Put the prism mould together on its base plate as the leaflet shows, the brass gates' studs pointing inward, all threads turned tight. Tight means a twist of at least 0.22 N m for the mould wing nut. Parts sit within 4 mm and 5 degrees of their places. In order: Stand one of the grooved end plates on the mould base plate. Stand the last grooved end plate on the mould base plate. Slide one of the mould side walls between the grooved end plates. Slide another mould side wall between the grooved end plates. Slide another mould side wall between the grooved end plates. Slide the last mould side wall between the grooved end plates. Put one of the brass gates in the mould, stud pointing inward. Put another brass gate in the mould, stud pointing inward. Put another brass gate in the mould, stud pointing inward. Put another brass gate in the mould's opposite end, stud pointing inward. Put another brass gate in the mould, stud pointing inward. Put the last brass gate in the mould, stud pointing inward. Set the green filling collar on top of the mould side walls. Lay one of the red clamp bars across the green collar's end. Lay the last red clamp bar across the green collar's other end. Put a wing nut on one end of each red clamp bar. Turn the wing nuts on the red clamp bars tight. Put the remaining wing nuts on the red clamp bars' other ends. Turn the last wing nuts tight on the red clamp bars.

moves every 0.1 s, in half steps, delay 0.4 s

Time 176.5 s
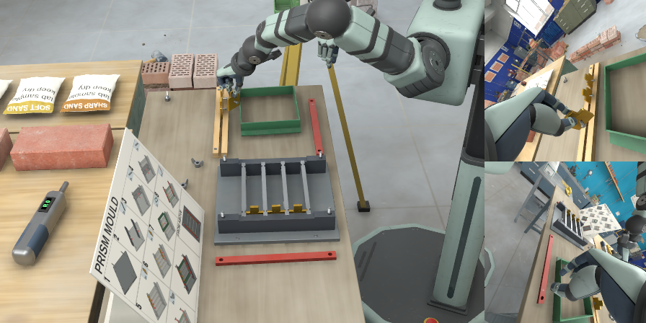C539 R552733643500600500449500414009t513524605i513554605m505536562r492534555e605644705 L484736611498600501572502430000t513468604i514454605m505462553r491464547e538651545

L521498414500538500500
L523498413500538500500
L522498416498538501500
L522498417498536501500
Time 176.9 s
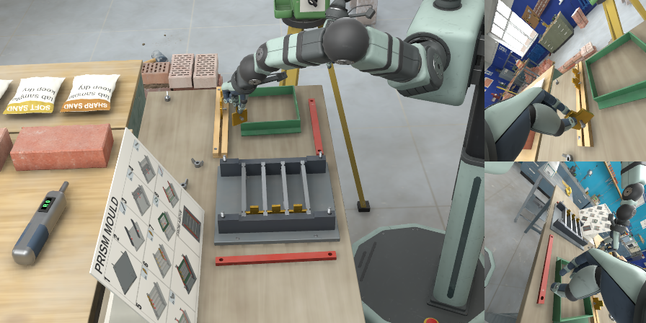C539 R552733643500600500449500414009t513524605i513554605m505536562r492534555e605644705 L488736593499600503550503413000t513468604i514454605m505462553r491464547e545656527

L521498418500536500500
L518506432500530500500
L512520454497520499500
L506522478497510499500
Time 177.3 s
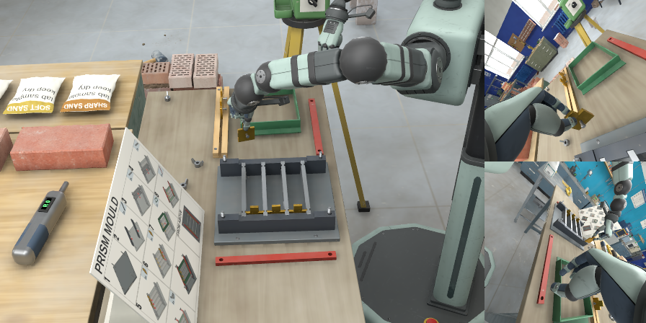C539 R552733643500600500449500414009t513524605i513554605m505536562r492534555e605644705 L492736575500600505524505403000t513468604i514454605m505462553r491464547e552660517

hold
L504500500
hold
hold
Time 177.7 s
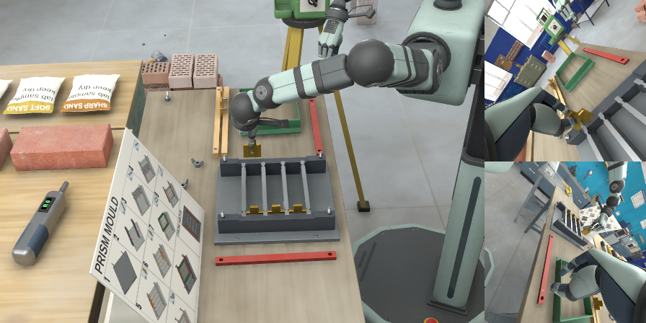C539 R552733643500600500449500414009t513524605i513554605m505536562r492534555e605644705 L495738561501600506503506400000t513468604i514454605m505462553r491464547e554660515

hold
hold
L504498505
L504496505
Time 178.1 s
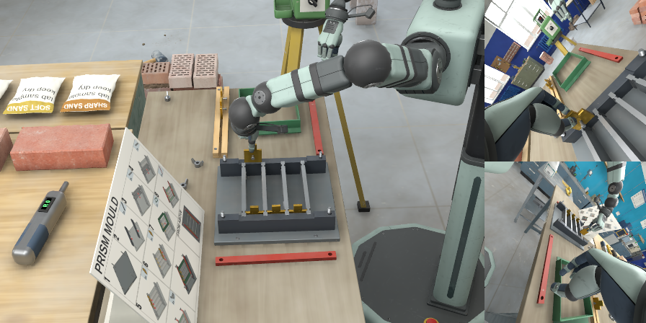C539 R552733643500600500449500414009t513524605i513554605m505536562r492534555e605643705 L495740560501600505501505400000t513468604i514454605m505462553r491464547e553660515

L503496503
hold
hold
L503504501
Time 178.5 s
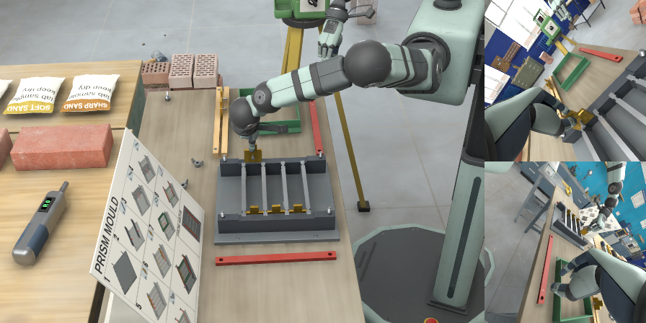C539 R552733643500600500449500414009t513524605i513554605m505536562r492534555e605643705 L495740560501600505501505400000t513468604i514454605m505462553r491464547e553660515

L501512502499498498500
L501514502498498496500
L500512500
L503506501
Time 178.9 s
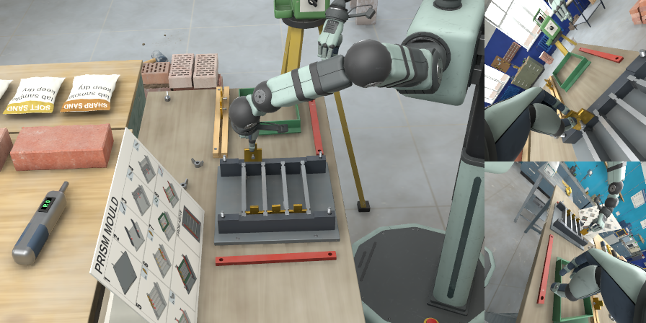C539 R552733643500600500449500414009t513524605i513554605m505536562r492534555e605643705 L495740560501600505501505400000t513468604i514454605m505462553r491464547e553660515

L503500501
hold
hold
L503502501
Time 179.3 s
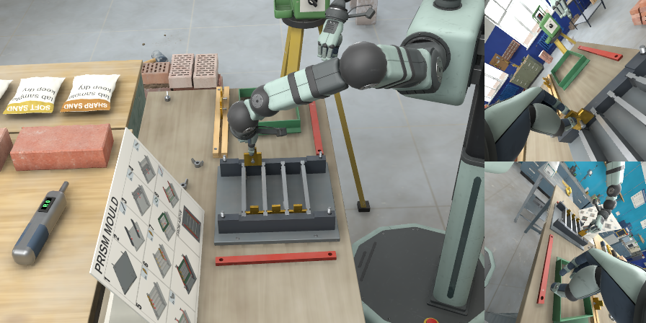C539 R552733643500600500449500414009t513524605i513554605m505536562r492534555e605643705 L495743560503600504502504400000t513468604i514454605m505462553r491464547e551661516

L503506501
L503508501
L503506501
L503504501
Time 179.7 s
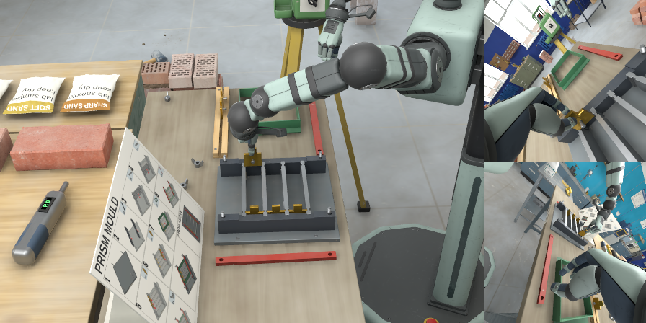C539 R552733643500600500449500414009t513524605i513554605m505536562r492534555e605643705 L495744560503600504502504400000t513468604i514454605m505462553r491464547e551662516

hold
hold
L504496500
hold
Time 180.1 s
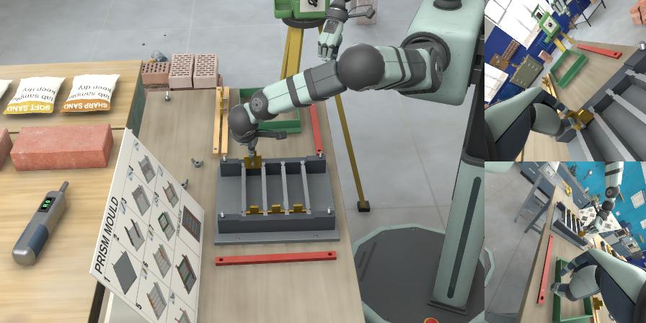C539 R552733643500600500449500414009t513524605i513554605m505536562r492534555e605643705 L494745561503600504502504400000t513468604i514454605m505462553r491464547e550663516

L504498500
L504508500
L504520500499498503500
L504530500t503490497r500499500
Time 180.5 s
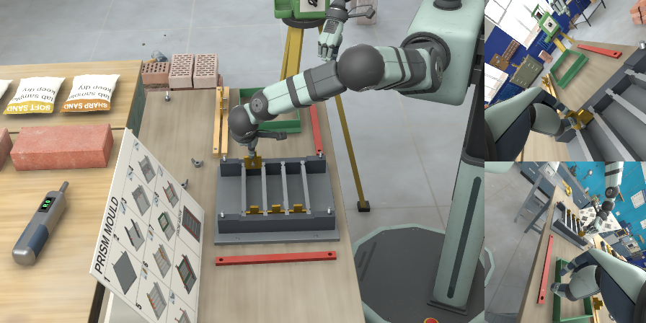C539 R552733643500600500449500414009t513524605i513554605m505536562r492534555e605643705 L495746560503600504502504400000t513468604i514454605m505462553r491464547e550663516

L504534500
L502528499501500502500
L502518499
L504506500
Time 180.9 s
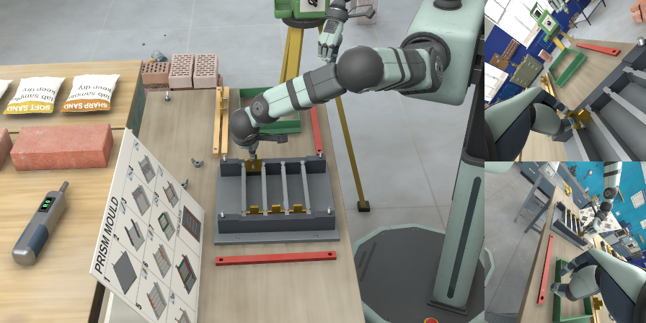C539 R552733643500600500449500414009t513524605i513554605m505536562r492534555e605643705 L495749560502600504503504400000t513468604i514454605m505462553r491464547e550664516

L504502500
hold
hold
Lt501492497i501508497
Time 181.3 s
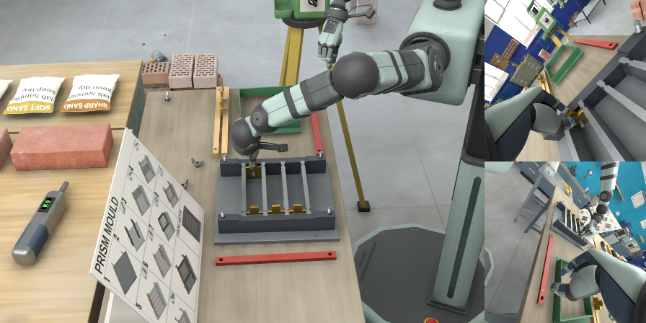C539 R552733643500600500449500414009t513524605i513554605m505536562r492534555e605643705 L495754560501600505503505400000t513468604i514454605m505462553r491463547e548667516

Lt500497499i500503499
Lt500501500i500499500
hold
Li500498500
Lt500501500
Lt500503500i499496501
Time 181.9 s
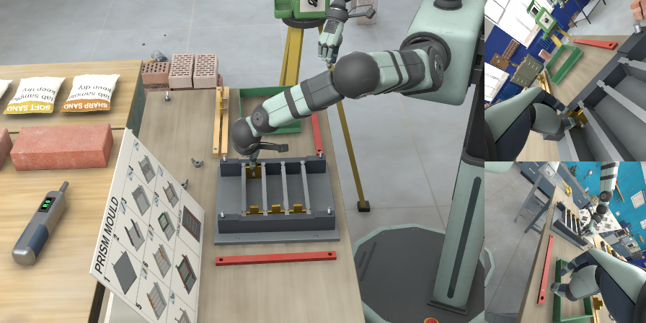C539 R552733643500600500449500414009t513524605i513554605m505536562r492534555e605644705 L495754560501600505503505400000t513468604i514454605m505462553r491463547e548667516

Li499495501
Li499494501
Lt501500500
L503498501i499493501
L503476503t500504500i498488501m500500502r500501503
L501452508500496500500i498486501m500501506r500501504
